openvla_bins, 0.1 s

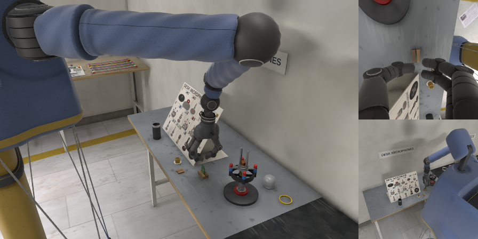R 105 168 1219, -6 90 42, -94 9 -33, 14, tips 0 -19 159, 15 17 159, -15 17 160. Base. Camera 797, -3 -89 -45

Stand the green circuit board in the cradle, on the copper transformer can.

127 132 131 128 124 124 22 128 128 128 128 128 128 128 128 128 128 128 128
